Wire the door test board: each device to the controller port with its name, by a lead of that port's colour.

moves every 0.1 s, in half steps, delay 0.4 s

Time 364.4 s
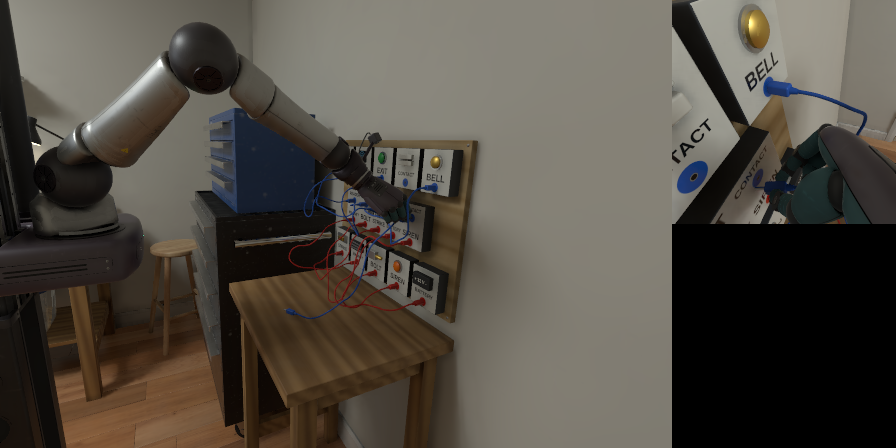C512 R542540454549572549561513421000t514536624i516558625m506545562r490543555l478542551e446468386

R486496496508530491500t501507498i501493498
R487496500508538488500t499505498i500494498m500500501r499500501e512506532
R490498501510540487500m500499501l500500501e514510538
R490498503510542487500m500499502r500499502e517514541
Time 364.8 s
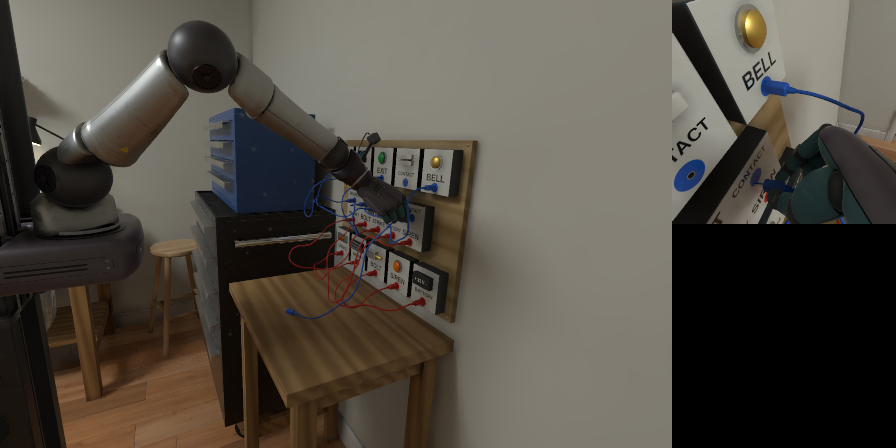C512 R541540453550572549559513420000t518536624i517558625m506545562r490543555l478542551e446467386

R491496502508536488500i501495498l501499501
hold
hold
R499498498502504499500
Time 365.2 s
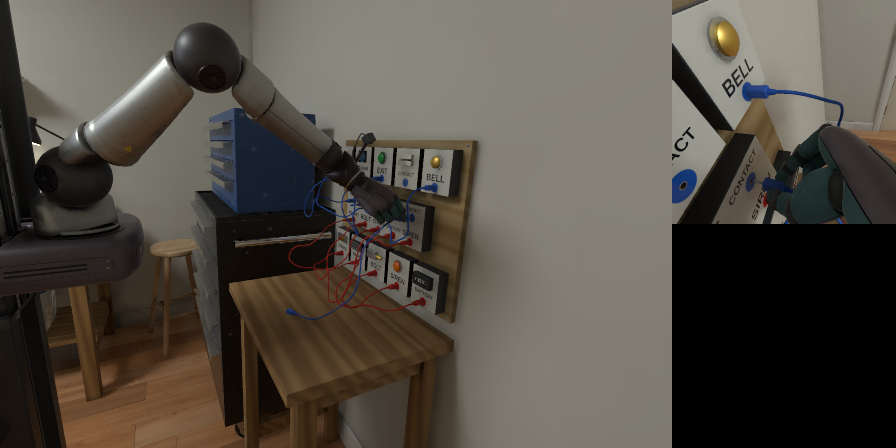C512 R539540453563566541543514411001t517535624i516558625m507545563r490543556l478542551e447468392

hold
hold
R502498499497494508500
R502496499493486519500
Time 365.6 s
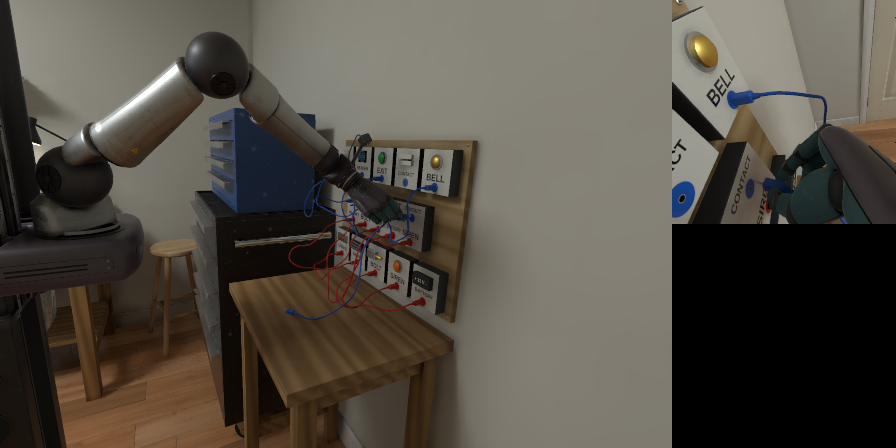C512 R539539453571562534532515406001t517535624i516558625m507544564r490542557l479541552e448468395

R504494499489480528500
R504494499488478529500
R504494499486478530500
R504496499488480529500
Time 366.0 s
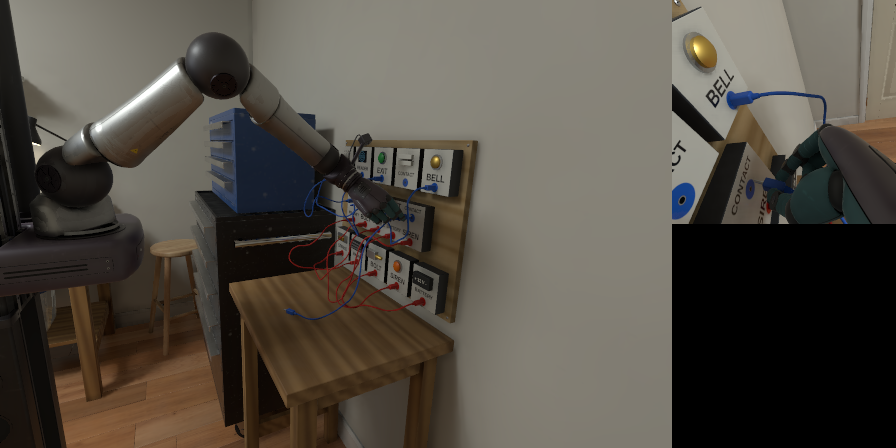C512 R539540453569564534532515407001t517535624i516558625m507544564r490542557l479541552e448468394

R503496500491486521500
hold
R499498498498496504500
R497498500
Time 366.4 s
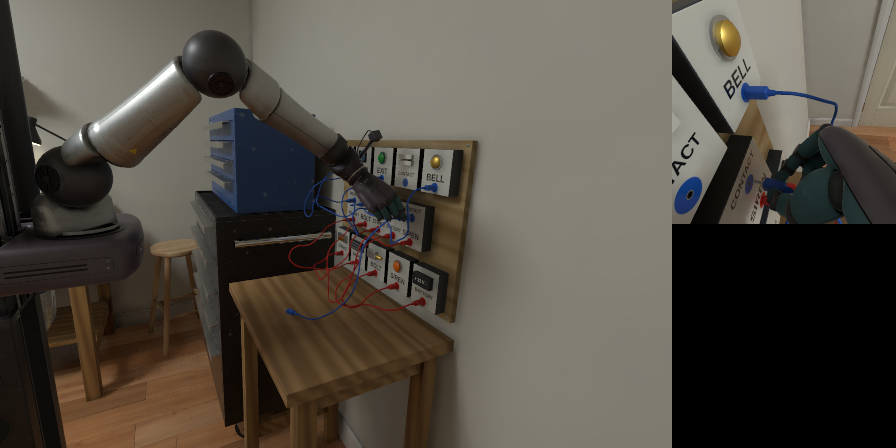C512 R540539453554576536541514410001t517535624i516558625m507544564r490542557l479541552e448469392

hold
hold
R497496500505498490500
R494494500508494482500
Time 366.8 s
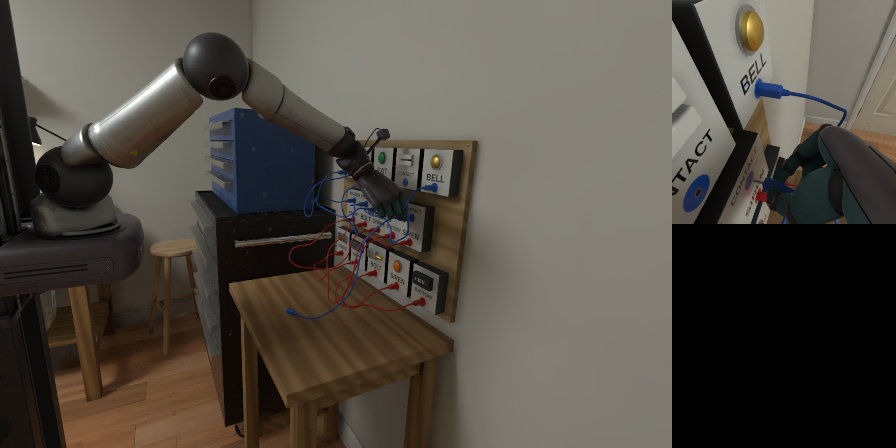C512 R540540453546581537544515411001t517535624i516558625m507544564r490542557l479541552e449469392

R497496500
R500500500505496490500
R506506500
R508510501t499505499i501494498m500500501l500500501
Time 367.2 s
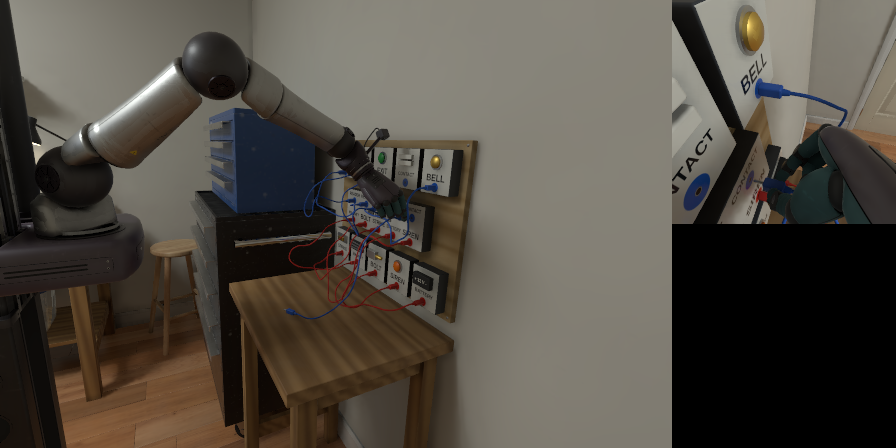C512 R540539453549578539546515412001t517535624i516558625m507544564r490542557l479541552e448469391

R510506502
R508502503
hold
hold
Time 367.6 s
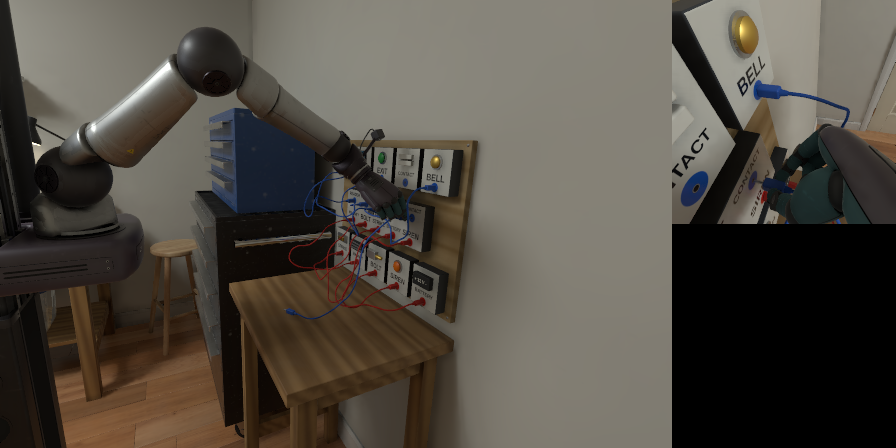C512 R541540454551575541548515413001t517535624i516558625m507544565r490542557l479541552e448469390

Rt501507498
Rt502508498i501492498m500500499l500500499
Rt502510497i501491497r500500499l500501499
Rt502511497i501489497m500501498
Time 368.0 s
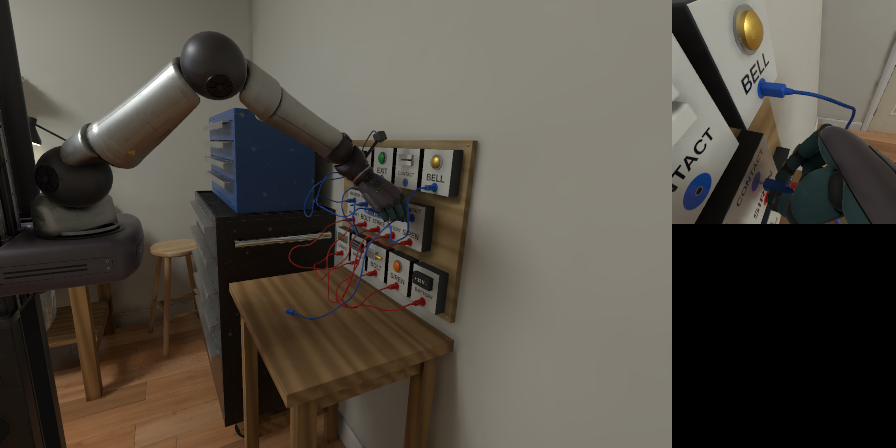C512 R542540454551575541548515413001t516535624i516558625m507544565r490542558l478541553e448469391

Rt502512496i502488496l500501499
R503496503t503519493i503481492
R504496507t503524490i504477489
R506496510i505476489r499501499
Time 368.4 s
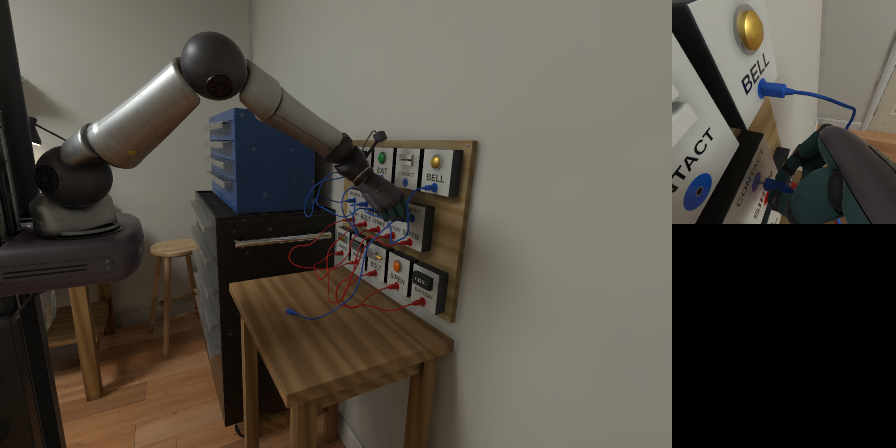C512 R542540454551575541548515413001t516535624i516558625m507545564r490542557l478542552e449470391

R509498513t504524490
R510498515
R510498515
R513498518
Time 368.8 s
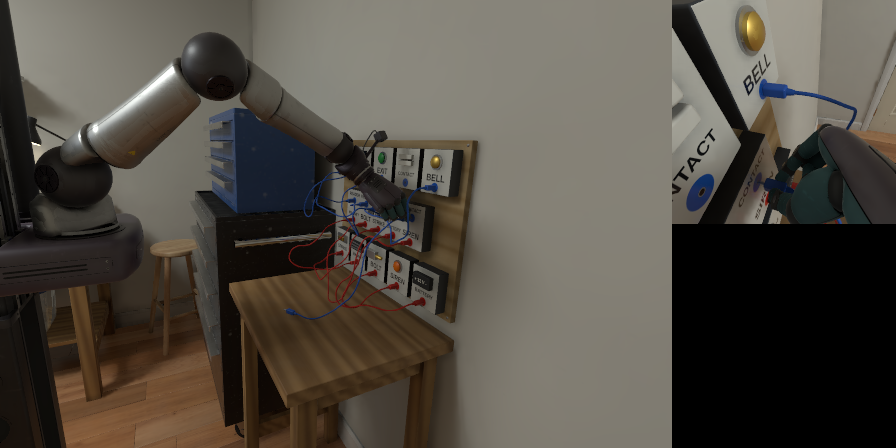C512 R542540454551575541548515413000t516536624i517557625m507545563r490543557l478542551e449470391

R516500518
R516500518
hold
hold
